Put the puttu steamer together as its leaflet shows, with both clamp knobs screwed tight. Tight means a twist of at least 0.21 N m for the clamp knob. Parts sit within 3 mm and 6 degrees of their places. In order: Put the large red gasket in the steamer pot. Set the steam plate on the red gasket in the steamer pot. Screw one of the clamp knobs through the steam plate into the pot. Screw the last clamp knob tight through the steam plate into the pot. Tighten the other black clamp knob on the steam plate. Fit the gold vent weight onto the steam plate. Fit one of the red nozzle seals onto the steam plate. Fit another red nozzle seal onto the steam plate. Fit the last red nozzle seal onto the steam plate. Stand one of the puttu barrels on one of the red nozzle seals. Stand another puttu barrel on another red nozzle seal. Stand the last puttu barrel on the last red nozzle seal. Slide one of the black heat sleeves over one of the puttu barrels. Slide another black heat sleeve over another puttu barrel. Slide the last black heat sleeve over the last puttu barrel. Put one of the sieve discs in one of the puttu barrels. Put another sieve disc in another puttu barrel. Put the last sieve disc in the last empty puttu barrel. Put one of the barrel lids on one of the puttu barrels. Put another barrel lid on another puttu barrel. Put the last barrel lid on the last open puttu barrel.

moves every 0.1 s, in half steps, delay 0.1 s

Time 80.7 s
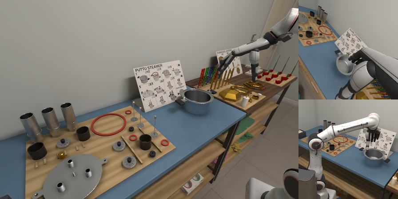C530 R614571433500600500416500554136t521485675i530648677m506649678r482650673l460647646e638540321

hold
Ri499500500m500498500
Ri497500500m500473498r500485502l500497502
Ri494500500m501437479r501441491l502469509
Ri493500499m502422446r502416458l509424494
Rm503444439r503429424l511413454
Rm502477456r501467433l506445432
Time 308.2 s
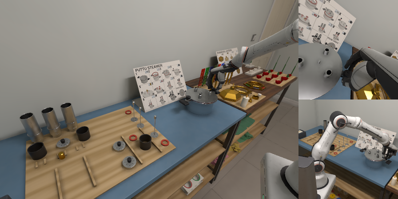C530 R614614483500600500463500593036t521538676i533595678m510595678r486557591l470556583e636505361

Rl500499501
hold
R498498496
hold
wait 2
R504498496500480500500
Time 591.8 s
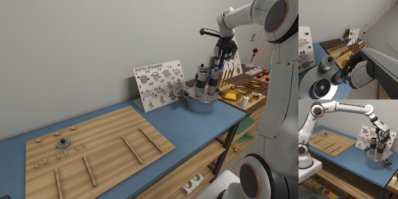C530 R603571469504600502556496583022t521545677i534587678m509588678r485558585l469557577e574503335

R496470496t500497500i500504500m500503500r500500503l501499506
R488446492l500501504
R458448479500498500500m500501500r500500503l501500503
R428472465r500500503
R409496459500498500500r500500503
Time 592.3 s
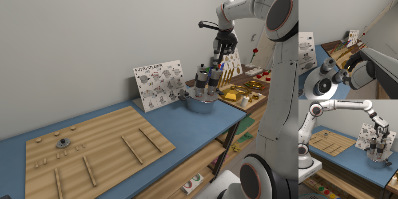C530 R597563466504600502556496583028t521542676i534591678m509591678r486558590l469556584e573502332

R405510457498496500500
R405518455498496500500r500499502
R405520455498496502500
R405520455498496502500
R405520457498496502500
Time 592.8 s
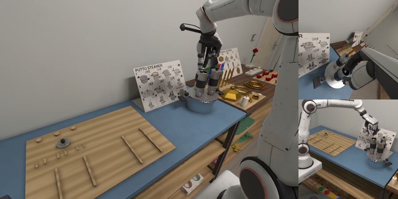C530 R571566455504600502553496585028t521542676i534591678m509591678r486557594l470555585e568498320

R407520457498496502500
R407520457498494502500
R407520459498494502500
R407520459498494502500
R407520457
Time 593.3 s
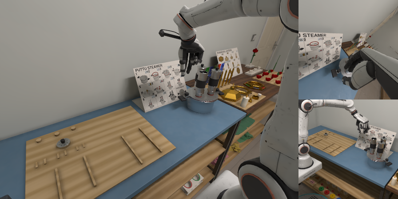C530 R545572443504600502550496587028t521542676i534591678m509591678r486557594l470555585e564496313

R405520457498496502500
R405520457498494502500
R407520457498494502500
R407522457496494502500
R407522459496494502500
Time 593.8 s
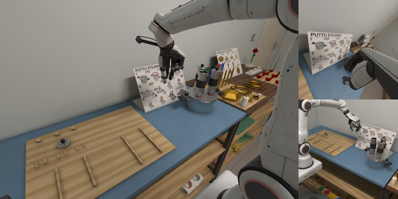C530 R519578432503600502546496589028t521542676i534591678m509591678r486557594l470555585e561496311

R407520459498494502500
R407520457498494504500
R407520457498494504500
R407520459498494502500
R407520459498494502500
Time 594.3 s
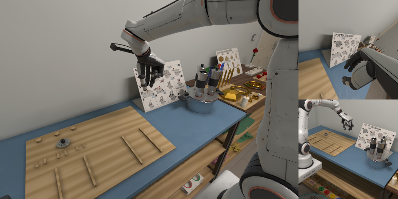C530 R493584420503600502541497591028t521542676i534591678m509591678r486557594l470555585e554498313

R409520459498494502500
R407520459498494502500
R407520457498494502500
R409520457500494504500
R409518459500494504500
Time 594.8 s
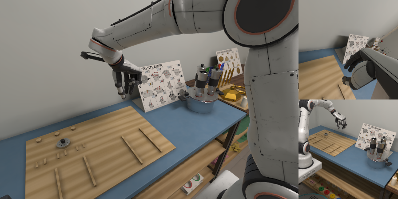C530 R467589409503600501536498593028t521542676i534591678m509591678r486557594l470555585e542501316

R407518459498494502500
R407520459498494502500
R409520459498494502500
R409518457498494504500
R409518457500494504500
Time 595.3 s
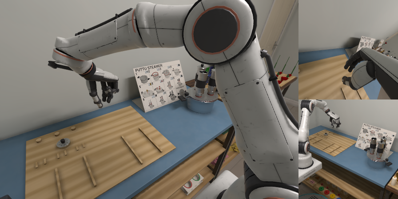C530 R442595398502600501532499595028t521542676i534591678m509591678r486557594l470555585e527509318

R409520459
R410522461498496502500
R409524459498494502500
R412526461
R414532461500496504500
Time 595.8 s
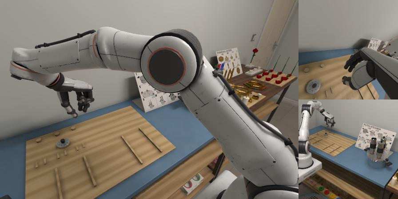C530 R416602386502600501528499596028t521542676i534591678m509591678r486557594l470555585e509522318

R418544463500496504500
R428550469500496502500
R446556477500496502500
R466558484
R482552492498498504500
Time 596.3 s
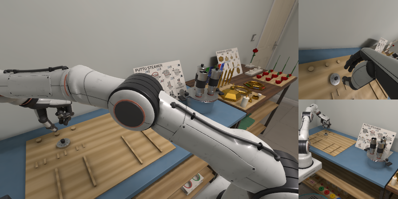C530 R396616377502600501526499597028t521542676i534591678m509591678r486557594l470555585e493544317

R494542498
R502522502
hold
hold
hold
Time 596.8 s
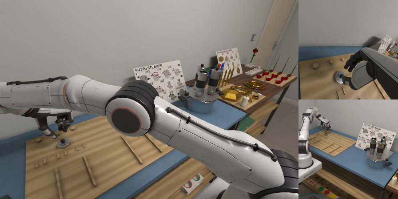C530 R394623377500600500525500597028t521542676i534591678m509591678r486557594l470555585e491548317

hold
hold
R504498500
R506498502
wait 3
R502518498
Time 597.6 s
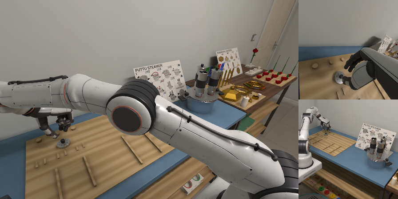C530 R395623377500600500525500597028t521542676i534591678m509591678r486557594l470555585e491547317

R502540496502500500500
R502548496
R502540498
R504530500
R504522500
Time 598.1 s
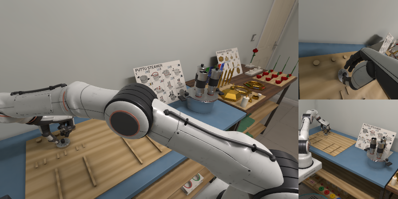C530 R394633377500600501525499597028t521542676i534591678m509591678r486557594l470555585e490550317

R504510500
hold
R502496500
Rt500502500i499498500m500497500
Rt500505500i499496500m500495500
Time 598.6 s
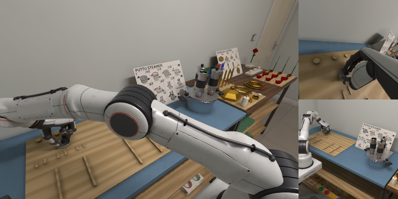C530 R395636377500600501525499597028t521542676i534591678m509591678r486557594l470555585e490551317

Ri500496500m500495500
Rt500504500i500496500m500495500
Rt500504500i500496500m500495500
Ri500496500m500495500
Rt500504500i500496500m500495500
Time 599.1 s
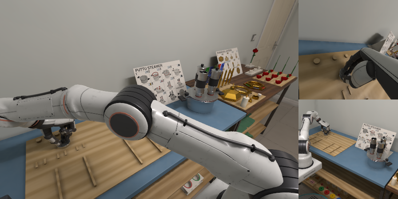C530 R395636377500600501525499597016t522548676i534586678m509584678r486557594l470555585e490551317

Rt500504500i500496500m500499499
Rt500499500i500496500m500500499
Ri500496500
Rt500501500i500501500
Rt500507498i499499499m500497499r500500499l500500499
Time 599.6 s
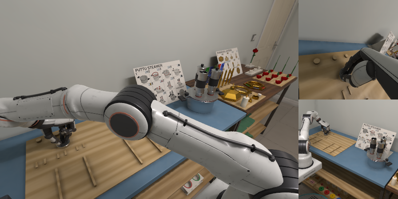C530 R395636377500600501525499597011t522549677i534580678m509582678r486557594l470555585e490551317

Rt500511497i499497498m500496498r500500496l501500496
Rt500508498i499497499m500496499
R504494500t500508498i500496499m500496498r500500496l501501496
R504482500m499495498r500500496l501501496
R504464500t501508498r500501496
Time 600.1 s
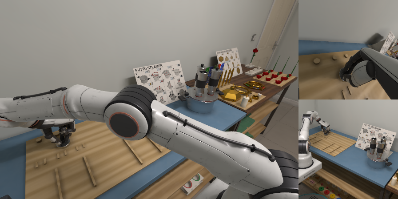C530 R395636377500600501525499597008t522551676i533580678m509582678r486557590l470556581e490551317

R502452500t501509498i499497499r500501496l501501497
R502450500r500501496l500501497
R504468498i499496499r500501496l500501497
Rt500509497r500501496l500501497
Rm500495498l500501497
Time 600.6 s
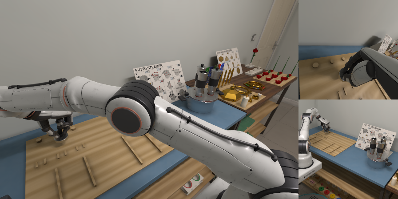C530 R395626377500600501525499597007t522552677i534580678m508581677r486557583l470558575e491548316

R502498500t500510497r499502498
Rl500501499
R508494502t501510497i499495498m500494498r499502499
R526484510r500502499
R548472519t501511497
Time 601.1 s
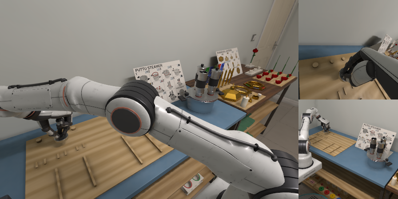C530 R395626377500600501525499597007t522552676i534580678m508581678r486560580l469559573e491547317

R568464529m500494497
R582464535
R588464539
R590464539
R590464539
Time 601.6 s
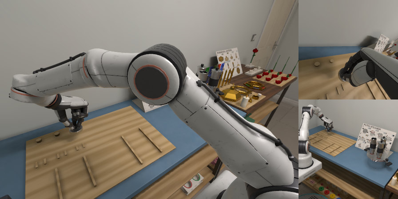C530 R413618385499600501525500597007t522552677i534579677m509581678r486561580l469559572e505527318

R593464541502500498500
R590464539
R588464539
R590464539
R592464539
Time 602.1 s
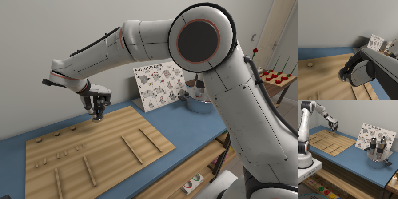C530 R437609396499600501524499597007t522552677i534579677m509581678r486561580l469559572e523511319

R590464539
R588466539502502498500
R590466539
R590464539
R590464539
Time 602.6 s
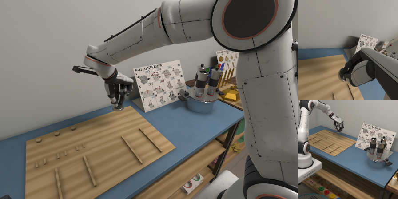C530 R462600407500600502525499597007t522552677i534579677m509581678r486561580l469559572e540502317

R590464539502500498500
R590464539
R590464539
R590466539
R590464539
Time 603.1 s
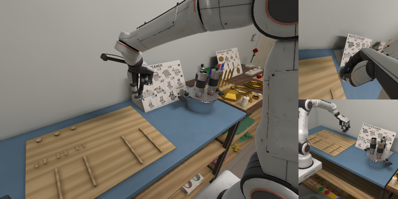C530 R486591418500600502524498597007t522552677i534579677m509581678r486561580l469559572e553498313

R588466537
R590464537
R588464537
R588464539
R588466539504500498500
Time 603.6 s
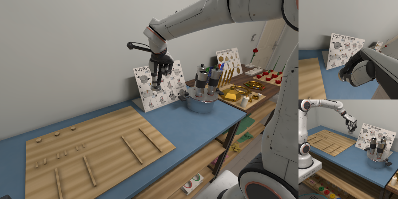C530 R510581429500600502524498597007t522552677i534579677m509581678r486561580l469559572e562496309

R588466539
R590464537
R588464537
R588464539
R588466539
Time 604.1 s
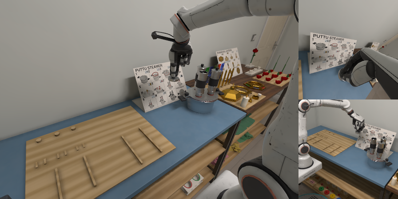C530 R534572440500600503524497597007t522552677i534579677m509581678r486561580l469559572e566495308

R590466539
R588466537
R588466537
R588464539
R586470537
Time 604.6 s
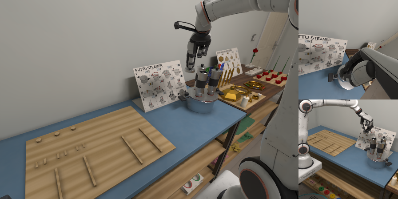C530 R559563451500600503524497597007t522552677i534579677m509581678r486561580l469559572e568496313

R582478535504502498500
R574494531
R558510525
R532528514
R512534504
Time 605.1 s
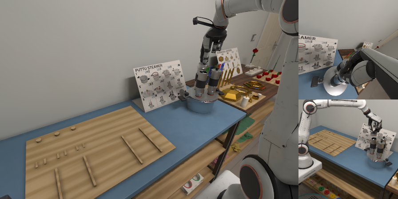C530 R580560461500600503525497597007t522552677i534579677m509581678r486561580l469559572e571498322

R502522498
hold
R498498496
hold
hold
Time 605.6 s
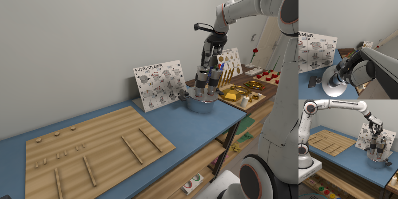C530 R581565462501600504525496597007t522552677i534579677m509581678r486561580l469559572e571498322

R498506494
R496514492502500498500
R496514492
R498508496
R500508498
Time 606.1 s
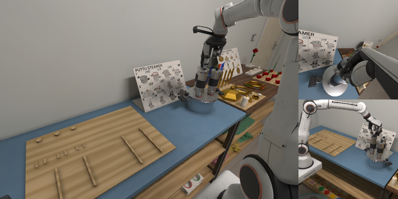C530 R581568461502600505525495597007t522552677i534579677m509581678r486561580l469559572e571498321

R500510498
R500512498
R500510498
R500506498
hold
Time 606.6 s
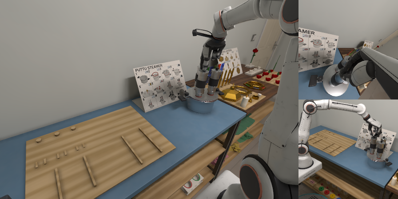C530 R581571461502600505525495597007t522552677i534579677m509581678r486561580l469559572e571498321

hold
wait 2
R500498496
R498498494
hold
hold
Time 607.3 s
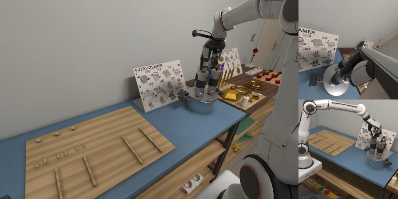C530 R581571461502600505525495597007t522552677i534579677m509581678r486561580l469559572e571498321

hold
Rt500506498i499497499m500497498
Rt500501500i500499500m500499500
Rt500499500i500501500m500501500
Rt500499500i500502500m500502500
Rt500498500i500503500m500502500
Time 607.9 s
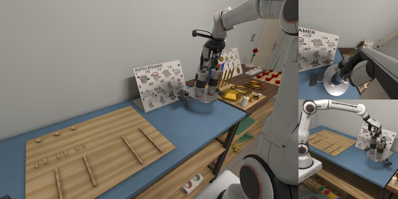C530 R581571461502600505525495597010t522550677i534581678m509582678r486561580l469559572e571498321

Rt500497500i500503500m500503500
Rt500494500i500506500m500506500r500498503l500499502
Rt500496500m500505500r500499505l500499505
Rm500502500r500496507l500498505
Rr500498508l502496505
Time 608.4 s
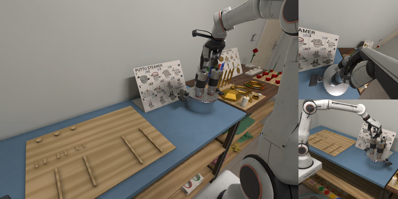C530 R580571461502600505525495597022t521545677i534587678m509589678r486559584l469558576e571498321

R500488498t500496500i500504500m500504500r500500505l501497505
R500464498t500490500i500510500m500510500r500500506l501498504
R504440494t500485500i500515500m500515500r500500503
R510426486t500484500i500515500m500515500r500500503l501500502
R518422472r500500502l501500502
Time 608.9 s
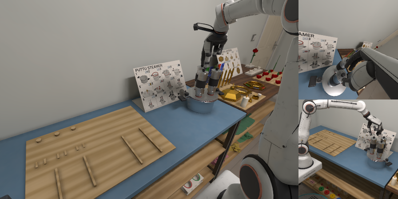C530 R581562460502600505525495597045t521533677i534600678m509600678r486557592l470555582e571498320

R529428456
R539440444l500501501
R545454435l500501501
R547466433
R545476437
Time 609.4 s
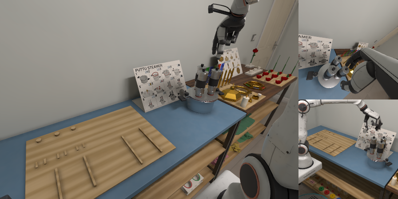C530 R591546447502600506525494597061t521525677i534607678m509607678r486557594l470555584e572495309

R539482444
R533488452
R524492466
R512496484
hold
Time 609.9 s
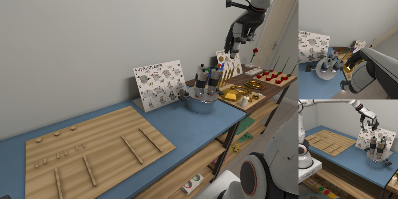C530 R600542434502600506525494597061t521525677i534607678m509607678r486557594l470556585e570494298

hold
hold
hold
hold
R500500500
